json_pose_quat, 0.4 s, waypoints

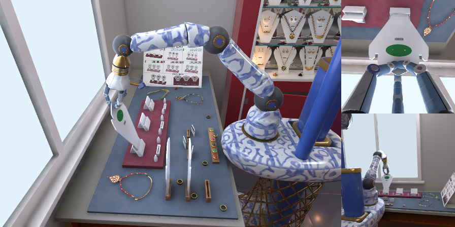R 686 61 1135, 26 -1 -97, 46 88 11, 4, tips 0 -8 145, 6 2 145, -14 7 149. Base. Camera 412 826 1602, 5 -83 -55, -100 -6 -1
{"arm": {"position": [0.686, 0.061, 1.135], "rotation": [0.128, 0.242, 0.962, 0.025], "gripper": 0.004, "thumb": [0.000, -0.008, 0.145], "index": [0.006, 0.002, 0.145], "middle": [-0.014, 0.007, 0.149]}, "base": [0.000, 0.000, 0.000]}

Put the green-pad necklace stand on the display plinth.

{"arm": {"position": [0.690, 0.063, 1.123], "rotation": [0.131, 0.242, 0.961, 0.026], "gripper": 0.000, "thumb": [0.000, 0.001, 0.141], "index": [-0.008, -0.004, 0.136], "middle": [0.005, -0.003, 0.137]}}
